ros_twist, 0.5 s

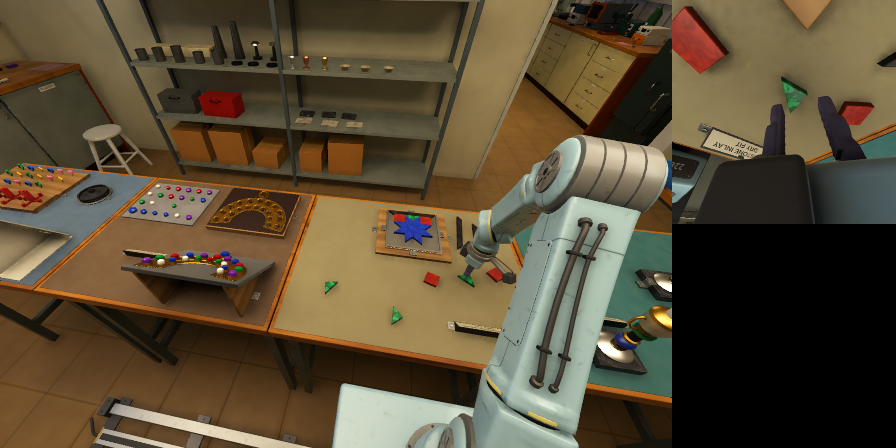R 533 -116 50, 0 0 -100, 80 -60 0, 35. Base. Camera 20 198 703, 70 12 -71, 17 -99 0

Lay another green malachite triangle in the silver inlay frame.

twist: {linear: {x: -0.010, y: -0.009, z: -0.013}, angular: {x: 0.01, y: 0.01, z: 0.01}}
gripper: {position: 0.035}
cmd_vel: {linear: {x: 0.000, y: 0.000}, angular: {z: 0.000}}
